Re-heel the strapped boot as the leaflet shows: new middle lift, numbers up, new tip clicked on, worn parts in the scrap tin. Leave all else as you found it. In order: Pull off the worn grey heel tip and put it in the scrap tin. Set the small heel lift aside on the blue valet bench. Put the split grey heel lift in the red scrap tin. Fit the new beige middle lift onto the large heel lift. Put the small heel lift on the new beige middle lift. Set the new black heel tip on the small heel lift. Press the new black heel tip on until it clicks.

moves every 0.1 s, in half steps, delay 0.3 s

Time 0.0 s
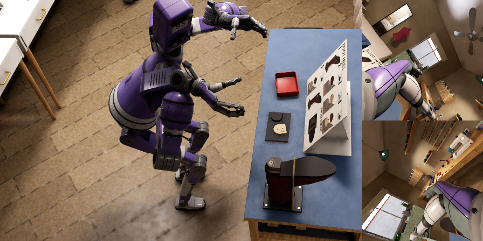C550 R490790508600493497498511401096t515488623i521606624m504606625r487607622e420846491 L504795584514490401401501486096t515512623i521394624m504394625r487393622e499850676

hold
B500499500
B499497499
B498493499
B498489499
B497486498
B496483497
B496480497
B495477496
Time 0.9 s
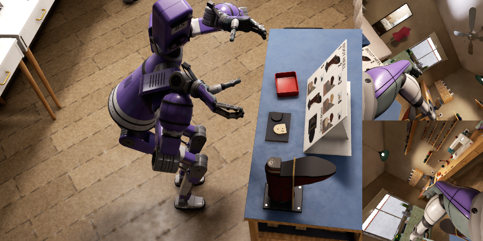C550 R489790504600493496497511401096t515488623i521606624m504606625r487607622e418846487 L503795581514490401401501486096t515512623i521394624m504394625r487393622e498850672

B494474496
B494471496
B494469495
B493467495
B492466495
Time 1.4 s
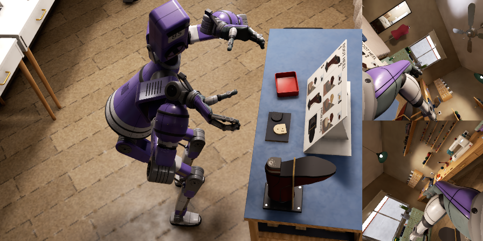C550 R485790493600493495496511401096t515488623i521606624m504606625r487607622e414846477 L500795569512490401401501487096t515512623i521394624m504394625r487393622e496850661

B492464495
B492464494
B492462494
B492461494
B492462494
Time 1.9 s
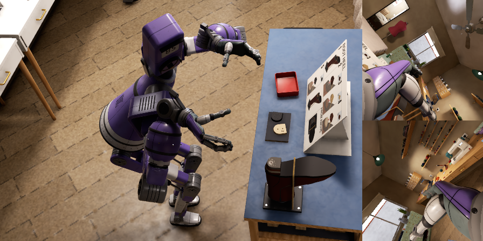C550 R478790473600493493494511401096t515488623i521606624m504606625r487607622e407846458 L494795548511490401401501489096t515512623i521394624m504394625r487393622e492850641

B491462494
B491461494
B492462494
B492463494
B492465495
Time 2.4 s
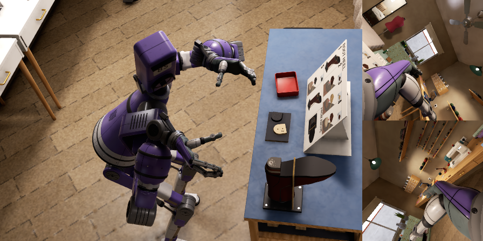C550 R468790448599493491492511401096t515488623i521606624m504606625r487607622e396846433 L487795523508490401400501492096t515512623i521394624m504394625r487393622e486850613

B493467495
B493468495
B494471495
B494474496
B495476496
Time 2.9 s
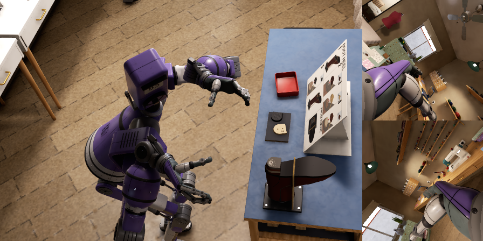C550 R460790427599493489489511401096t515488623i521606624m504606625r487607622e387846414 L480795502506490401400501494096t515512623i521394624m504394625r487393622e481850593

B495478497
B496481497
B497484498
B498488498
B498492499
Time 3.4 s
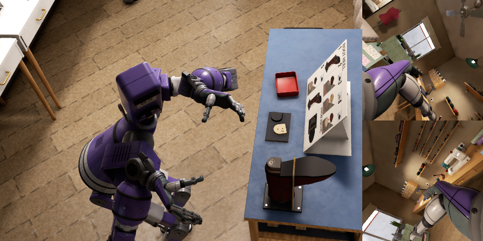C550 R454790414599493487488511401096t515488623i521606624m504606625r487607622e382846404 L475795488505490401400501495096t515512623i521394624m504394625r487393622e478850581

B499495499
hold
hold
hold
hold
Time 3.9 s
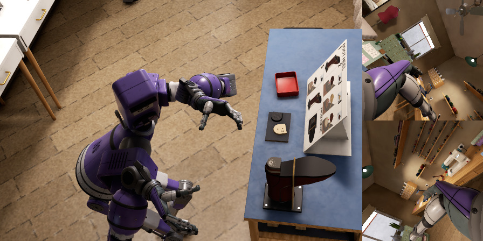C550 R451790407599493487488511401096t515488623i521606624m504606625r487607622e379846398 L473795482504491401400501496096t515512623i521394624m504394625r487393622e476850574

hold
hold
hold
hold
Lr500503501
Li501500500m501500500r500525500
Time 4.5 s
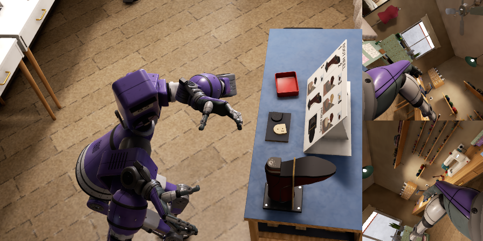C550 R451790407599493487487511401096t515488623i521606624m504606625r487607622e379846398 L473795482504490401400501496096t515512623i521394624m504394625r487393622e476850574

Li502500500m502500500r501555484
Lr502559458
Li502500500r503538446
Lr502512464
Lr501502484
Lr500500495
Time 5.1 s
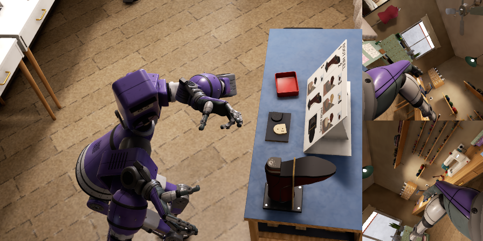C550 R451790407599493487487511401096t515488623i521606624m504606625r487607622e379846398 L473795482504490401400501496096t515512623i523395624m506394625r489458583e476850574

L504502501t500497501i500506501m500503500
L517512504507498498500t500491501i500512501m500509500
L530522507514498496500t500488501i500514501m500512500
L542532512521496491500t500488500i500512500m500512500
L549538513527494489500t500489500i500509500m500512500
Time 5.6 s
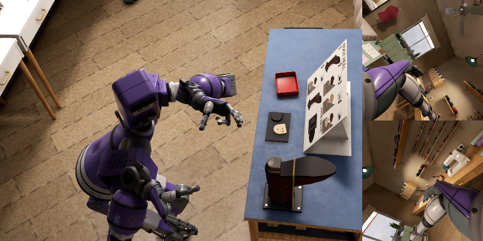C550 R451790407599493487487511401096t515488623i521606624m504606625r487607622e379846398 L474796482505492400400502495095t515509624i524401626m506397625r490459566e476850576

L548540511530496489500t500494500i500504500m500505500
L546538510533494489500t500494500i500503500m500505500e495484540
L542536509534494487500t500496500i500501500m500501500e495474535
L540536508536494485500t500488500i499505500m500505500r500500498
L536534507534494487500t500497500i500501500m500501500r500501500
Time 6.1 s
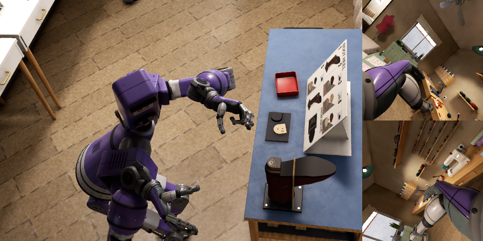C550 R451790407599493487488511401096t515488623i521606624m504606625r487607622e379846398 L487807485509517402401513493066t515494624i524414626m506412625r490459566e475850586

L533534507534496487500t500501500m501502500
L532534506536496488500i500498500r500500501
L527532505536498491500
L526528503538500495500i500499500
L526528503538500498500t500501500
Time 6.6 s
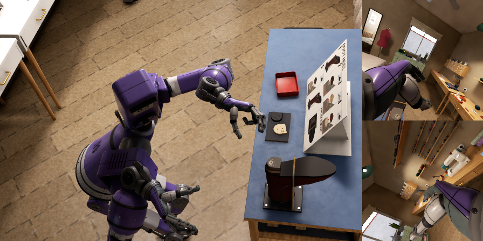C550 R451790407599493487487511401096t515488623i521606624m504606625r487607622e379846398 L497818488518546413404527495059t515490624i524416626m507415625r490460566e474844590

L524528502538502501500
L523528501537502502500e500466487
L521528500537502502500e498468483
L523530501537504502500e500474479
L521530500536504504500e501478474
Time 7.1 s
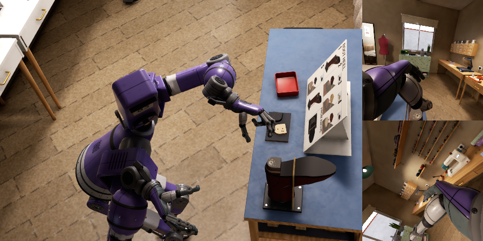C550 R451790407599493487487511401096t515488623i521606624m504606625r487607622e379846398 L504827489517574435404528506061t515491624i524415626m507415625r490460566e474836588

L521532500536504507500e500478472
L521532500536504507500e500476466
L523536501536504507500e500480463
L523538498538506508500e498480462
L521540500536506510500e499490460
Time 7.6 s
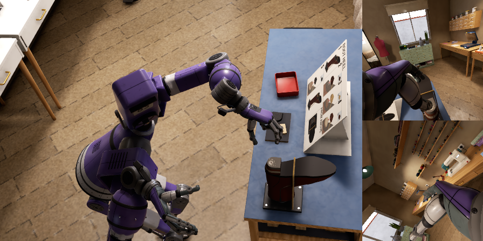C550 R451790407599493487487511401096t515488623i521606624m504606625r487607622e379846398 L509835490512591460404520517061t515491624i524415626m507415625r490460566e474831583

L521540500532504509500e499494460
L521542500528502507500
L517536501519502505500
L512528502513502503500
L506516499507502501500
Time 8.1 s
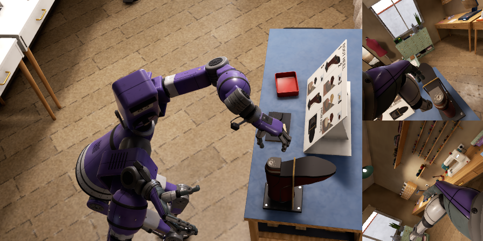C550 R451790407599493487487511401096t515488623i521606624m504606625r487607622e379846398 L515846492502600491404505526061t515491624i524415626m507415625r490460566e474827572

hold
L500500500
hold
L498502499500498500500
L493512486500496500500
L486524476500494500500
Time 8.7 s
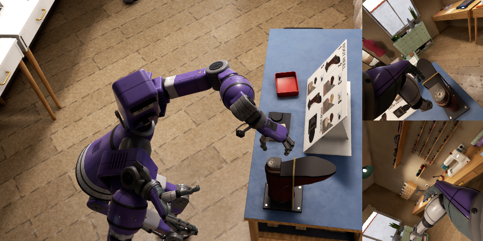C550 R451790407599493487487511401096t515488623i521606624m504606625r487607622e379846398 L517851492500600500404500528061t515491624i524415626m507415625r490460566e474828568

L487540478500492500500
L492546485500490500500
L497542495
L498530499500498500500t500497500i500503500m500503500
L500520500t500494500i500502500
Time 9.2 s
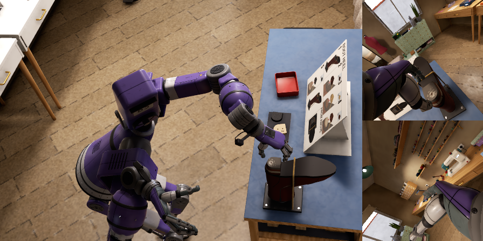C550 R451790407599493487487511401096t515488623i521606624m504606625r487607622e379846398 L515858488500600500403500523061t515491624i524415626m507415625r490460566e474830565

L500514500t501483499i500507500m499508499r500500497
Lt500496500i500502500m500502500r500500499
Lt500504500i500500499m500499500r500500501
Lt500503500i500501500m500499500r500500502
Li500505500
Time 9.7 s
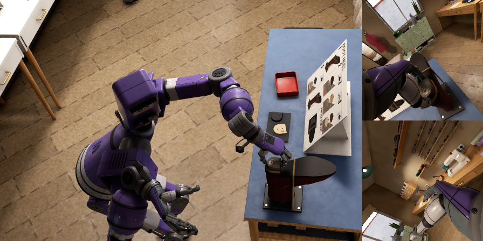C550 R451790407599493487487511401096t515488623i521606624m504606625r487607622e379846398 L514864488500600500402500521047t515483624i524420626m506421625r490460564e475834565

hold
L500500500i500505500
Lt501489499i500505499m500505499r500500499
Lt502470493i499514497m500514497r500500497
Lt504455484i498522494m499521493
Lt505454482i497525493m499521493r500500497
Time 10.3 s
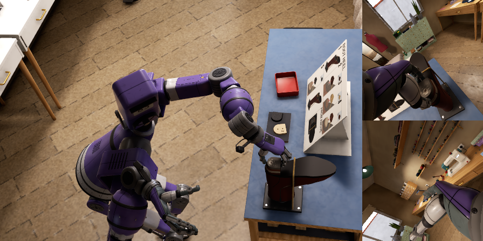C550 R451790407599493487487511401096t515488623i521606624m504606625r487607622e379846398 L514864488500600500402500521050t515486624i524423626m506420625r490460566e475834565

Lt505453481i497527492m499523492r500500497
hold
Lr500500497
Lr500500497
L500498500
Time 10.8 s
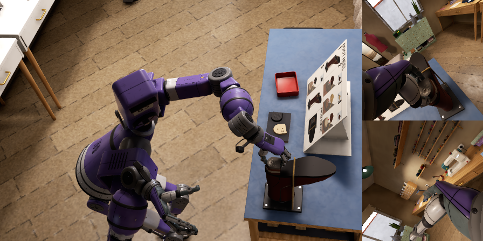C550 R451790407599493487487511401096t515488623i521606624m504606625r487607622e379846398 L514864488500600500402500521043t514481624i523424625m506424624r490460562e475834565

L500496500r500499497
L500492500
L500488500e497484500
L500480500t506453480r500499499e497480497
L500468500
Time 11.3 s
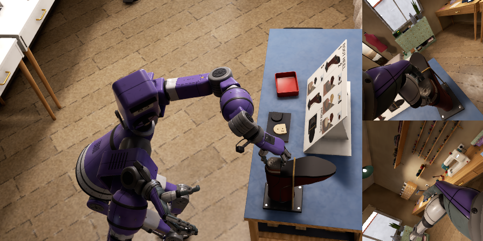C550 R451790407599493487487511401096t515488623i521606624m504606625r487607622e379846398 L514864488500600500402500521042t514481624i523424625m506424624r490459558e475834565

L502462507
L509450518
L515450526
L514468530
L512486523
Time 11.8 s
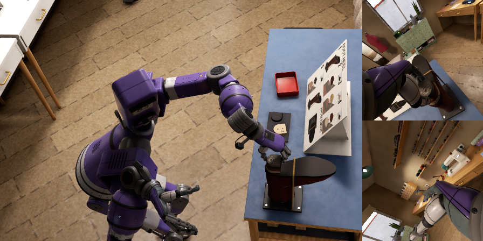C550 R451790407599493487487511401096t515488623i521606624m504606625r487607622e379846398 L515857489500600500402500521042t514481624i523424625m506424624r490458556e474829565

L507496511
hold
hold
L500500503500498500500
L502504520498496496500t505459484i498523494m500519494r500499500
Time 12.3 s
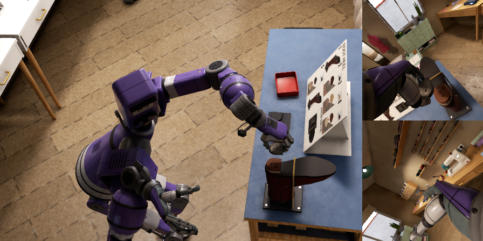C550 R451790408599493487488511401096t515488623i521606624m504606625r487607622e379846398 L518850494500600500402500521042t514481624i523424625m506424624r490458556e474827568

L506508539495496491500t505463487i499520495m500517495
L509510557490494484500t504466489i499520496m500515496
L510512566487490478500t504468490i499519496m499514496e498520584
L509514570486488473500t504470492i498518497e491522592
L509514570486488470500t504471492i498517497m499513497
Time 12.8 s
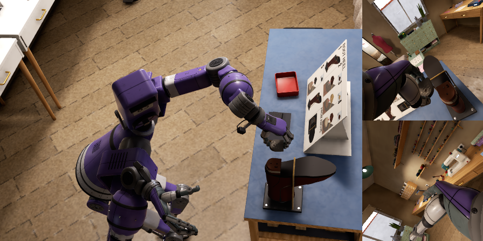C550 R451790407599493487488511401096t515488623i521606624m504606625r487607622e379846398 L519852501507600496402508517043t515482624i524424625m507424625r490457556e474830577

L511516571486488470500t503472493
L511518571486486470500i498516497m500512497
L511518574488484471500t502472493
L512520583491482474500t502472493m500511497e469532571
L516522589496480483500t502473493e467522564
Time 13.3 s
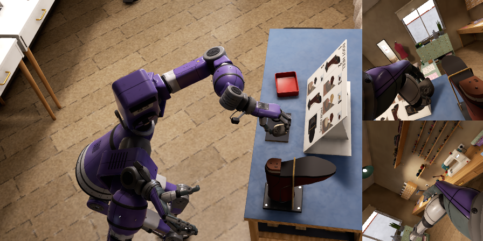C550 R451790407599493487488511401096t515488623i521606624m504606625r487607622e379847398 L523855520535592486407536503043t515482624i524424626m506424625r490457556e470838601

L520524595498476493500i499515497e468514554
L522526599498474499500e465512554
L522526599497474500500
L520526598497474500500
L520528598499472502500
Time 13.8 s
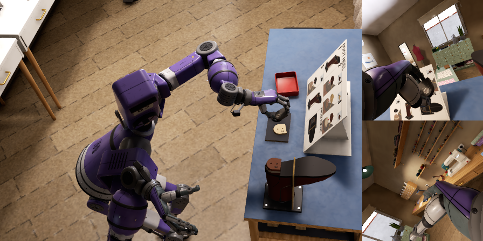C550 R451790407599493487488511401096t515488623i521606624m504606625r487607622e379846398 L527861543550586489414548484043t515482624i524424626m506424625r490457556e463844615

L521530596497472500500e469510534
L521530596498474499500e469508531
L520530598498472499500e469510531
L520534598496472499500e471512525
L520536595496474499500e474510522
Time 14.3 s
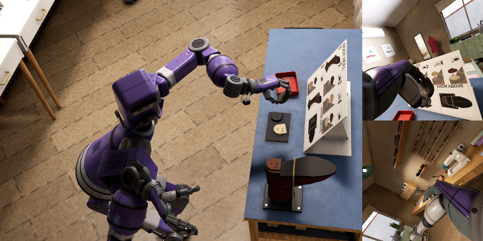C550 R451790407599493487488511401096t515488623i521606624m504606625r487607622e379846398 L533869572552586500422548460043t515482624i524424626m506424625r490457556e452848628

L520536592497476497500
L520540592497476497500
L521542593497476497500
L520546592497476497500
L519550589498478499500e489508507
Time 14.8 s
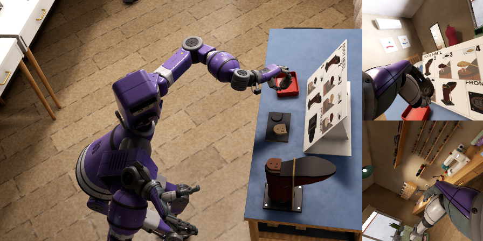C550 R451790407599493487488511401096t515488623i521606624m504606625r487607622e379846398 L538878596552585509433547442043t515482624i524424626m506424625r490457556e446851633

L518554588498480499500
L519556584499482502500
L515556570497486510500
L513550553493490515500
L510542535493492515500
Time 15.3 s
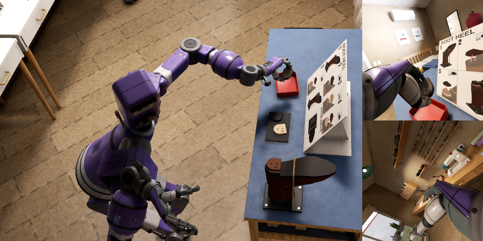C550 R451790407599493487488511401096t515488623i521606624m504606625r487607622e379846398 L543892622550585518447546429043t515482624i524424626m506424625r490457556e442854636

L506536518494494510500
L502522507
L500506503
hold
hold
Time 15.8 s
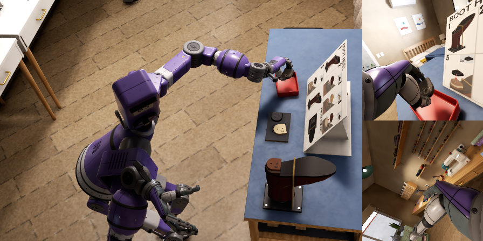C550 R451790407599493487487511401096t515488623i521606624m504606625r487607622e379846398 L545904633539591516448536422043t515482624i524424626m506424625r490457556e444857634

L499508502496500507500
L496516505494500516500
L499520504491500524500
L500522503488500527500e524488484
L503524503487500531500e526490478
L504524501487500534500
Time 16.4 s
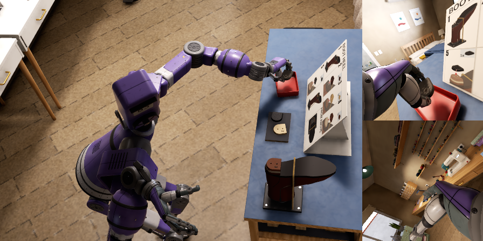C550 R451790407599493487487511401096t515488623i521606624m504606625r487607622e379846398 L545907633529595512445527421043t515482624i524424626m506424625r490457556e446857633

L504528501487500531500
L504528501491500524500
L502534501494500513500
L500540500
L499536502
